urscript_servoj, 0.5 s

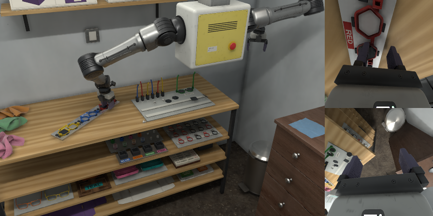R joints 53 111 -79 129 85 -64 56, 241 -520 306, 0 0 -100, -57 -82 0, 94. L joints 31 66 -73 90 68 -47 -30, 391 444 32, 8 -11 -99, -84 -55 -1, 47. Torso joints 498. Base. Camera -1198 810 959, 78 -36 -51, -42 -91 0
servoj([0.9240, 1.9420, -1.3726, 2.2598, 1.4827, -1.1121, 0.9699]) # right
rq_move(0) # right
servoj([0.5418, 1.1489, -1.2681, 1.5787, 1.1935, -0.8133, -0.5298]) # left
rq_move(129) # left
set_torso([0.498])
set_base([0.000, 0.000, 0.0000])

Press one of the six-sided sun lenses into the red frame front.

servoj([0.9252, 1.9440, -1.3696, 2.2589, 1.4863, -1.1152, 0.9665]) # right
servoj([0.5351, 1.1297, -1.2718, 1.5498, 1.2004, -0.8030, -0.5457]) # left
rq_move(127) # left
set_torso([0.497])
set_base([0.000, 0.000, 0.0001])
